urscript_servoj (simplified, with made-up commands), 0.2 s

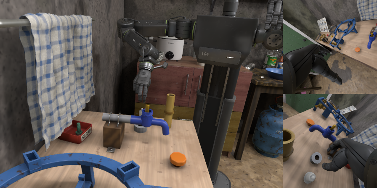R joints 85 69 -105 128 43 -54 62, 460 -218 986, 1 0 -100, 97 25 1, 38, tips 12 14 104, 20 65 105, 5 65 105, -8 34 55, -18 33 50. L joints -10 135 46 124 110 -66 64, 411 167 1307, 0 0 -100, -100 0 0, 81, tips 13 10 103, 18 -89 104, 3 -89 105, -11 -90 102, -24 -88 86. Torso joints 800. Base. Camera 1178 146 1315, -82 -43 -36, -49 87 6
right: servoj([1.4850, 1.2004, -1.8312, 2.2346, 0.7438, -0.9346, 1.0789])
right: rq_move(134)
right: set_thumb([0.012, 0.014, 0.104])
right: set_index([0.020, 0.065, 0.105])
right: set_middle([0.005, 0.065, 0.105])
right: set_ring([-0.008, 0.034, 0.055])
right: set_little([-0.018, 0.033, 0.050])
left: servoj([-0.1803, 2.3613, 0.8090, 2.1712, 1.9117, -1.1517, 1.1197])
left: rq_move(0)
left: set_thumb([0.013, 0.010, 0.103])
left: set_index([0.018, -0.089, 0.104])
left: set_middle([0.003, -0.089, 0.105])
left: set_ring([-0.011, -0.090, 0.102])
left: set_little([-0.024, -0.088, 0.086])
set_torso([0.800])
set_base([0.000, 0.000, 0.0000])

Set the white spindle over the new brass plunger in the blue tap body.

right: servoj([1.3797, 1.3059, -1.8680, 2.3100, 0.5628, -0.9103, 1.1820])
right: set_middle([0.004, 0.064, 0.105])
right: set_ring([-0.008, 0.033, 0.056])
right: set_little([-0.017, 0.033, 0.049])
left: servoj([-0.1813, 2.3620, 0.8083, 2.1709, 1.9102, -1.1511, 1.1200])
set_base([0.000, 0.000, 0.0002])
